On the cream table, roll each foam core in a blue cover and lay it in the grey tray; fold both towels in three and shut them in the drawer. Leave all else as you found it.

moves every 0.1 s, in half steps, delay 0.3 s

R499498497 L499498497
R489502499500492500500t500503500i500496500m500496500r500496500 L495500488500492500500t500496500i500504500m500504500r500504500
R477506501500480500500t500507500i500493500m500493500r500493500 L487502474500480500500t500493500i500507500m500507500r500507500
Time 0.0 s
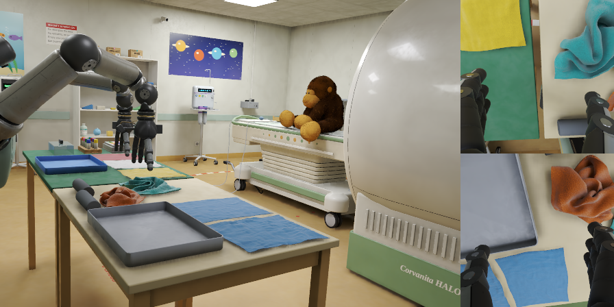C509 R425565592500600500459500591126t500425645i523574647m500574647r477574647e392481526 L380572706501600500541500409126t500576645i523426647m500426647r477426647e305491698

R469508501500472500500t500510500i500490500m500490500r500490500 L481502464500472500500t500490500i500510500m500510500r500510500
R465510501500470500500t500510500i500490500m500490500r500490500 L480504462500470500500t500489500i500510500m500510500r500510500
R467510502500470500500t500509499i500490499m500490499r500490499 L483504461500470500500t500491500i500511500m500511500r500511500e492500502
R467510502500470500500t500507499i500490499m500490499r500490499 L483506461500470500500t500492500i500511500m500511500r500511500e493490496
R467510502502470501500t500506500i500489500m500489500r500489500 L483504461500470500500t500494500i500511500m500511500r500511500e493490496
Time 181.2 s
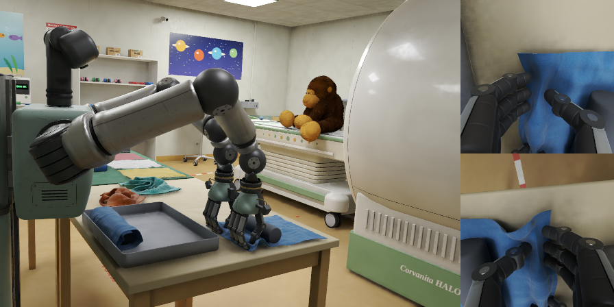C509 R513606524500600500415500448013t500484645i523514646m500515646r477514646e485502463 L494605555500600500585500552015t500518644i523485646m500485646r477485646e442503601

R498502499t500505500i500496500m500496500r500496500 Lt500496500i500504500m500504500r500504500
Rt500505500i500496500m500496500r500496500 Lt500496500i500504500m500504500r500504500
Rt500505500i500496500m500496500r500496500 Lt500496500i500504500m500504500r500504500
Rt500505500i500496500m500496500r500496500 Lt500496500i500504500m500504500r500504500
Rt500501499i500496500m500495500r500495500 Lt500496500i500504500m500504500r500504500
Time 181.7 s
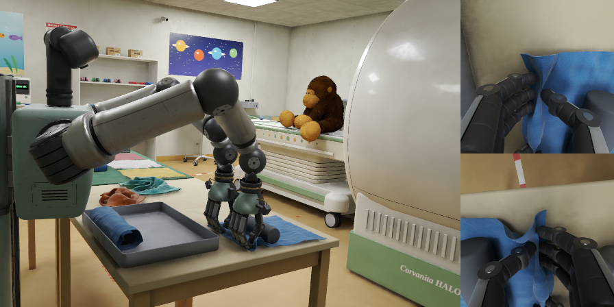C509 R513606524500600500415500448001t500490645i523509646m500509646r477509646e485502463 L494605555501600500586500552004t500513644i523491646m500491646r477490646e442503601

Ri500496500m500499499r500495500 Lt500496500i500504500m500504500r500504500
Ri500496500m500499499r500495500 Lt500499500i500504500m500505500r500504500
Rt500505498i500500499m500497499r500499499 Lt500500499i500504500m500501499r500504500
Rt500510496i500499498m500495498r500498498 Lt500496499i500501500m500503499r500501500
Rt500514494i500497498m500492498r500496498 Lt500490497i500502499m500505498r500502499
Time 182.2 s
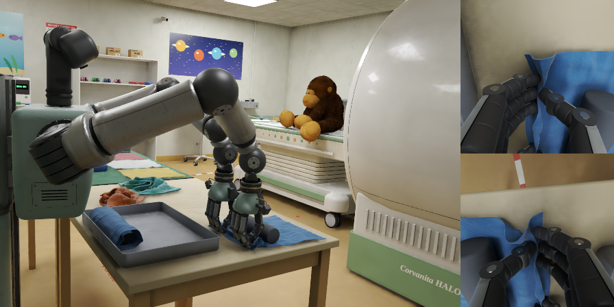C509 R513606524500600500415500448000t500490646i523504646m500508647r477503647e485502463 L494605555501600500586499552000t500511645i523496646m500493647r477496646e442503601

Rt500515493i500496498m500491497r500495497 Lt500486494i500504497m500508497r500504497
Rm500491497 Lt500485493r500505497
Rr500496498
hold
hold
hold
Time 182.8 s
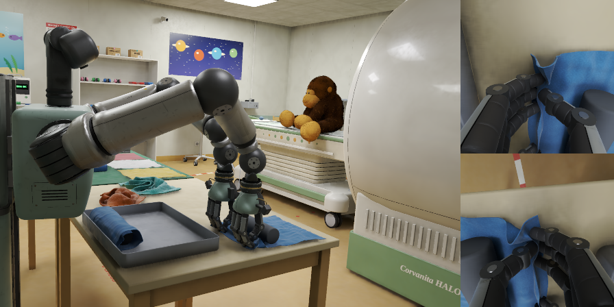C509 R513606524500600500415500447000t500492645i523500644m500509647r477501645e485502463 L494605555501600500586499552000t500510645i523501644m500493647r477499645e442503601

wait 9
R498492499501502498500 L496492503
R500480500 L498482503501500498500
R502472501502500497500 L501474503502498497500t500487494m500510496
R503470502 L501472503504498497500
R503472502503500495500 L502472505504500497500
R507472504504500493500 L505472507503500495500
R509472505504500493500 L510472508504500493500
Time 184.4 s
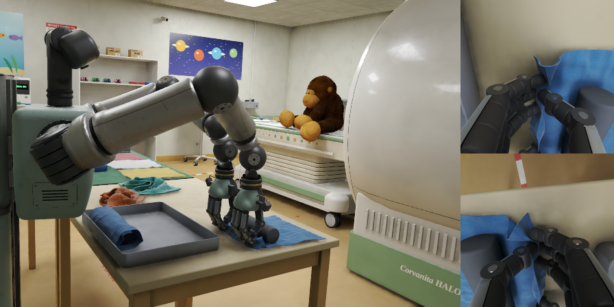C509 R513603525501600501415502448000t500493645i523499644m500509647r477501645e484500462 L495602555502600501585498552000t500509645i523502644m500492647r477499645e441502601

R512470507504500493500e490484501 L511472509505500491500
R514472508504500493500 L513474510505500491500
R516476509505500491500 L514476512505500491500
R517482510505502491500 L516480513504500493500
R519484511504502493500 L517486514504500493500
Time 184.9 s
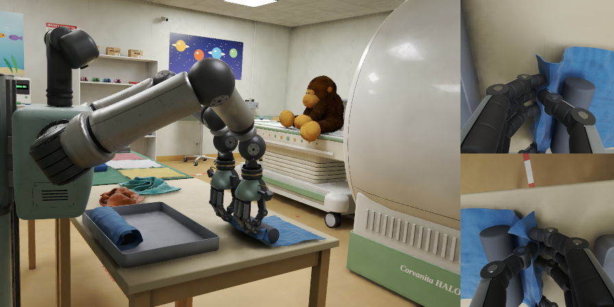C509 R516596526507600505415508448000t500493645i523499644m500509647r477501645e482496460 L497595557507600504585492552000t500509645i523502644m500492647r477499645e439497600

R520488513504500493500 L519490515507500492500
R522490514505500491500 L521490516507500492500e501492487
R522492514505500491500 L521492516504500493500
R520494513504500493500 L521496516504500493500
R522498514503500495500 L521498516503500495500
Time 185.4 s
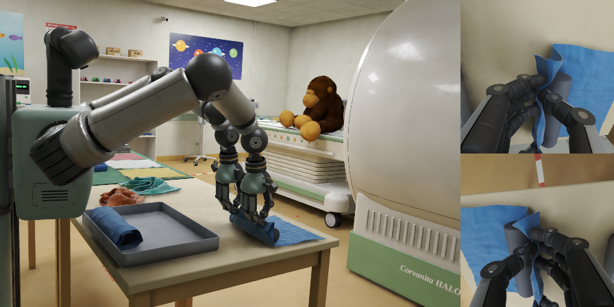C509 R521591529513599509416516449000t500493645i523499644m500509647r477501645e481494460 L503590560514599508584484551000t500509645i523502644m500492647r477499645e438495599

R522500514503500495500 L521500516503500495500
R522500514503500495500 L521500516503500495500
R522500514503500495500 L521500516503500495500
R522500514503500495500 L521500516503500495500
R522500514503500495500 L521500516503500495500
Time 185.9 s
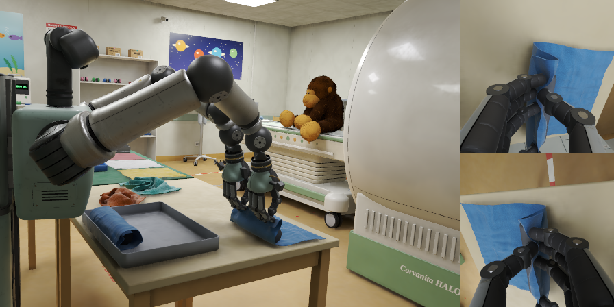C509 R528590533519597512417523449000t500493645i523499644m500509647r477501645e482495462 L509589564519597512583477551000t500508645i523502644m500492647r477499645e438494598

R522498514503500495500 L521500516503500495500
R522498514503500495500 L521500516503500495500
R522500514503502495500 L521502516503500495500
R523500513503502495500 L521500516503498495500
R520500513502500497500 L521500516
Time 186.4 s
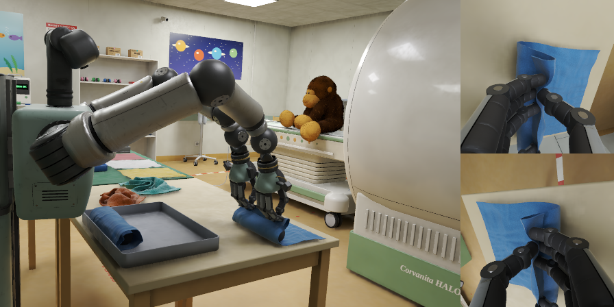C509 R535590538524596515418528450000t500493645i523499644m500509647r477501645e483497465 L516589569524596514582472550000t500508645i523502644m500492647r477499645e439495597

R520500513 L521502516502500497500
R522502514501500498500 L521504516
R522504514502500497500 L521504516501500498500
R520504513e508522518 L520506513501500498500
R519504511e509526517 L520506513502500497500
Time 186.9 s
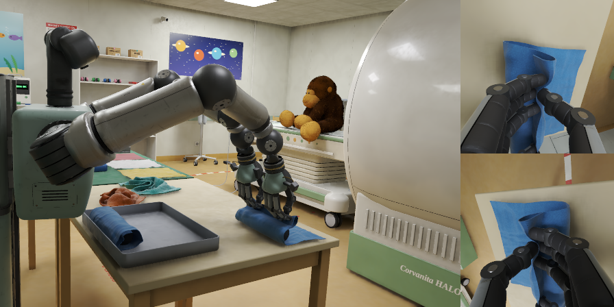C509 R541590542527595516419531450000t500493645i523499644m500509647r477501645e484500469 L522590573527595516581468550000t500508645i523502644m500492647r477499645e441497596

R517506510501500498500 L517506514
R516504511502500497500 L516506513501500498500
R513506510 L512506511
R511506509 L510508510e512524500
R510508508 L509510509e512524500
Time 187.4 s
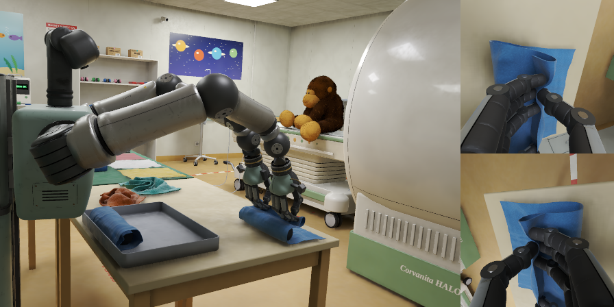C509 R547592545528594517420533451000t500493645i523499644m500509647r477501645e485504473 L529591576529594517580467549000t500508645i523502644m500492647r477499645e443500594

R508508507 L507510508e511520497
R503506502 L503506504
hold
hold
hold
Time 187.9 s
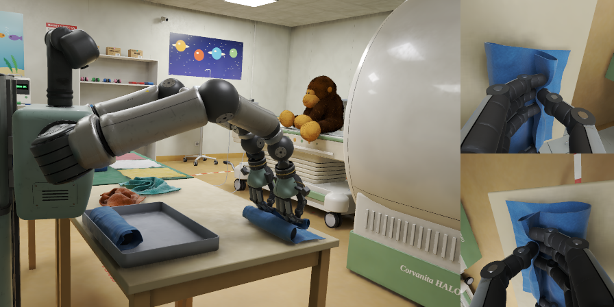C509 R551594548529594518420534451000t500493645i523499644m500509647r477501645e486507477 L532594579529594517580466549000t500508645i523502644m500492647r477499645e445504594

R500498500t500512494r500497499 L499500502501500498500t500488494m500510496
R502496501501500498500t500502498i500509503m500500499r500506501 L501498503t500498497i500491502m500500498r500493501
R503496502t500482501i500525504m500516500r500520502 L501498503501500498500t500517500i500475504m500485500r500480502
R503496502501500498500t500471501i500536503m500526500r500533502 L501498503t500527501i500463503m500472500r500467502
R501496503501500498500t500473501m500524500r500527501 L502496501501500498500t500526501m500472500r500473501
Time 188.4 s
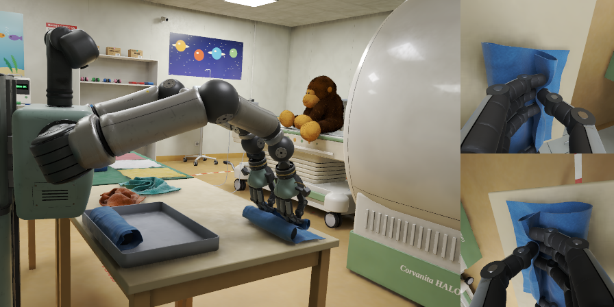C509 R551595548529594518420534451000t500493645i523499644m500509647r477501645e486507477 L533594579529594518580466549000t500508645i523502644m500492647r477499645e445505594

R501496503502500497500t500479499i500518499m500524498r500518499 L502498501502500497500t500521500i500481499m500473499r500479500
R501502503i500513499m500519498r500515499 Li500491499m500479498r500482498
R501500503i500510499m500515498r500512498 L502502501m500483499r500485499
R501500503501500498500i500508499m500512499r500505499 L502502501501500498500m500487499r500488499
R501500503i500503500m500508500r500499500 L502502501504500497500t500501500m500491500
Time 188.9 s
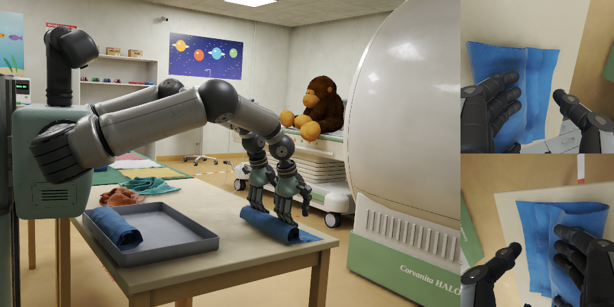C509 R553593548531593519421536451048t500467646i523532647m500532646r477531647e486507478 L534592580531593519579464549047t500533645i523466647m500468646r477469647e445504594

R499500502502500497500i500498500m500505501 L500502500m500494500r500495500
R501498503i500496501m500503502 L500502500502502497500m500496501r500498500
R501498503m500501501 L502500501m500499501r500499501
R501498503501500498500m500499501 L502500501502500497500m500500501r500501501
R501498503504500497500i500499500m500498501 L502500501m500502501r500503501
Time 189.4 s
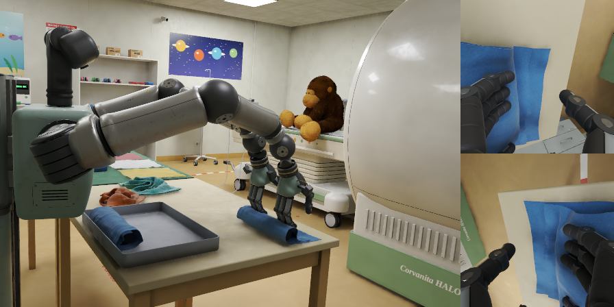C509 R554593549533593519421538452066t500461645i523542646m500544645r477539646e486507478 L535592581532593520579463549067t500540645i523462646m500455645r477456645e445504593

R502496501m500497501 L502498501m500503501r500504501
R502496501501500498500m500496501 L502498501502500497500m500504501r500505500
R503494504m500496501 L502496501m500504501r500504500
R502494505502500497500m500496500 L501494503502500497500m500504500
R501494503 L503494504
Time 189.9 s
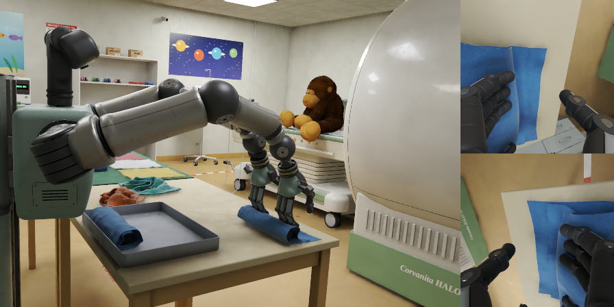C509 R555593550534592521422540452065t500461645i523538647m500543647r477538646e486507477 L536592581533592520578461548065t500540645i523462646m500456646r477458647e445504593

R502496501 L503494504501500498500
R501496503501500498500 L502496501501500498500m500501500
R499498502 Le504512500
L497498501
hold
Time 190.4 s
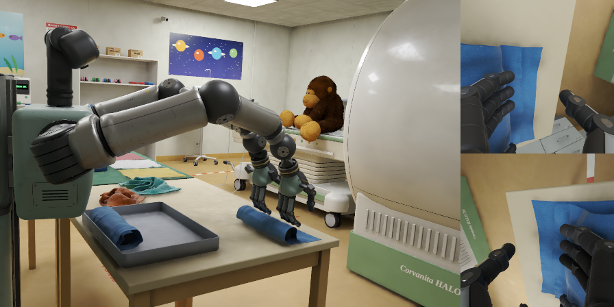C509 R556592550535591522422541453060t500461645i523538647m500538647r477538646e486507477 L537591582535591522578458548061t500540645i523462646m500461647r477462647e445504593

hold
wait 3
R496496500
hold
hold
hold
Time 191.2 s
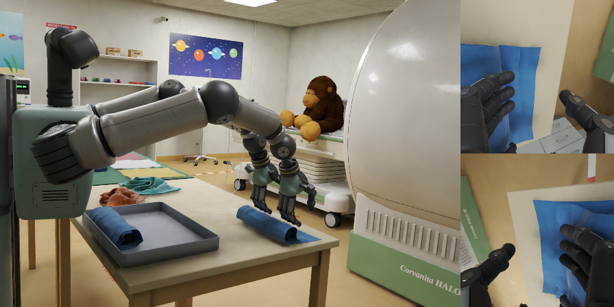C509 R557592551536591522422542453060t500461645i523538647m500538647r477538646e486507477 L538591582536591522577458547060t500540645i523462646m500462647r477462647e445505594

R495488497 L494488499
R490478494 L490480494
R483478490 L481480489
R476488486 L476488486
R473494483 L472494484
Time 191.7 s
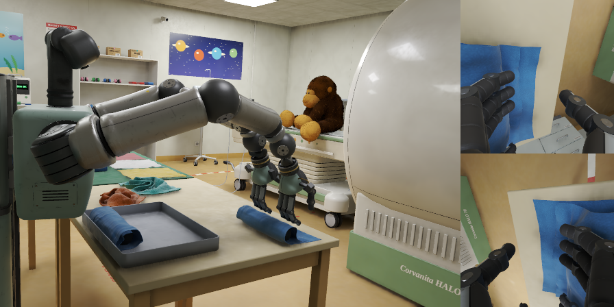C509 R556590550536591522422542453060t500461645i523538647m500538647r477538646e486507477 L537590582536591522577458547060t500540645i523462646m500462647r477462647e445504594

R471496482 L470496483
R477498485 L475498488
R483502493 L484502491
R492508498 L491508495
R495512497 L492514498
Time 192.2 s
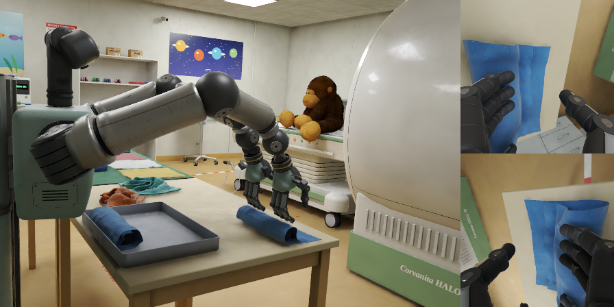C509 R550588546536591522422542453060t500461645i523538647m500538647r477538646e485503470 L531587578536591522577458547060t500540645i523462646m500462647r477462647e442501596

R488506493 L489508496
R481498489 L483500490
R477494487 L477498487
R477496487 L477498487m500498500
R479498488 L477500487r500498500
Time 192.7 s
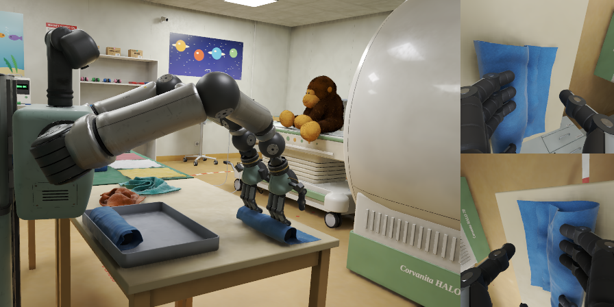C509 R547590545536591522422542453059t500461645i523538647m500538647r477538646e485503468 L528589576536591522577458548058t500540645i523462646m500464647r477463646e442501597

R480500487 L479500488m500498500
R480500487 L479500488m500498500r500498501
R479500488 L478500490m500498500r500498501
R479500488e496492491 L478502490
R479500488 L479504488
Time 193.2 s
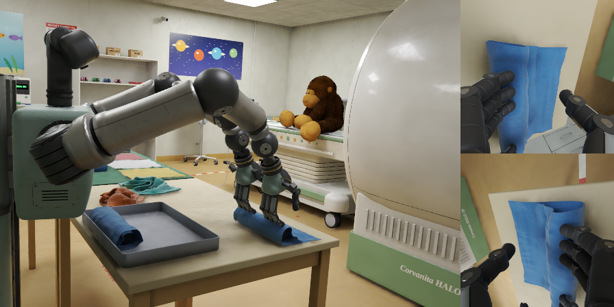C509 R541590541536591522422542453059t500461645i523538647m500538647r477538646e485502462 L523589573536591522577458547059t500540645i523462646m500463646r477463646e441499598

R479502488 L479504488m500500501r500498500
R481504489 L481502489
R488500493 L487500495m500501500r500499500
R494498499 L494500499r500501500
hold
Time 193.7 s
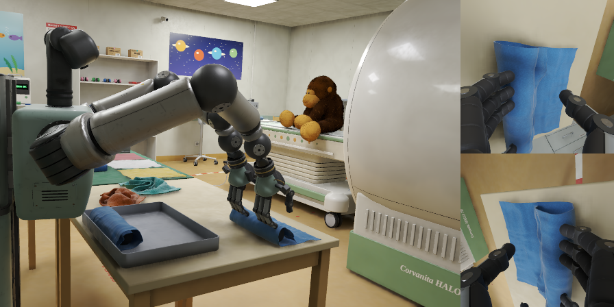C509 R536590538536591522422542453059t500461645i523538647m500538647r477538646e484500458 L517590570536591522577458547061t500540645i523462646m500461647r477461647e440498599

hold
hold
hold
hold
hold
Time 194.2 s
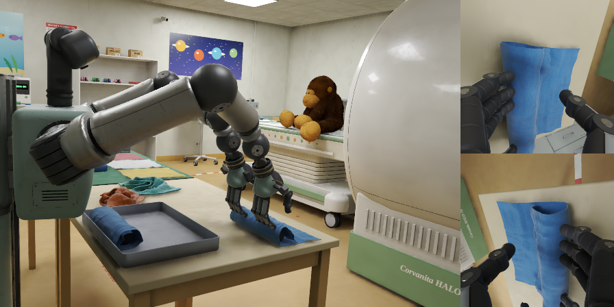C509 R535591538535591522422542453059t500461645i523538647m500538647r477538646e484500457 L517590569536591522577458548060t500540645i523462646m500462647r477461647e440498599

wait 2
R493502496497500501500t500496500i500503500m500504500r500503500 L493500496499500502500t500504500i500496500m500496500r500497500
R486508492495500504500t500493500i500507500m500507500r500507500 L488504493497500505500t500507500i500493500m500493500r500494500
R485512494497500505500t500493500i500507500m500507500r500507500 L485510494496500507500t500507500i500493500m500493500r500494500
R487516495497500505500 L487516495497500505500
R493518496t500497500 L490520497498500503500
R497520498498500503500 L495520497496500503500
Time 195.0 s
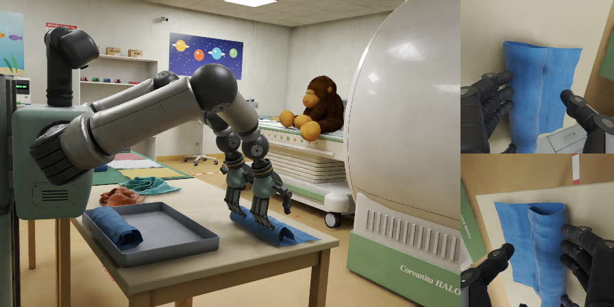C509 R534592537534592521422540452065t500458645i523540647m500541647r477540646e484500457 L515591568534592521578460548065t500542645i523459646m500459647r477459647e440498599

R496520500498500503500 L497520501e506510497
R497520501 L497520501499500502500e507510495
R498520499499500502500 L496520500498500503500
R498520499 L498520499
R497512501499500502500 L499512502
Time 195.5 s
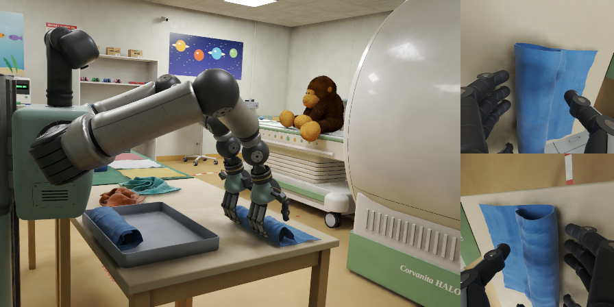C509 R532597536530593519420536451074t500453645i523545647m500545647r477545646e485502459 L514597567531593519579464549074t500547645i523455646m500455647r477455647e441501600

L497504501
R497498501
hold
Rt500502500i500498500m500499500r500498500 Lt500498500i500502500m500502500r500501500
Rt500506500i500495500m500495500r500494500 Lt500495500i500506500m500505500r500505500
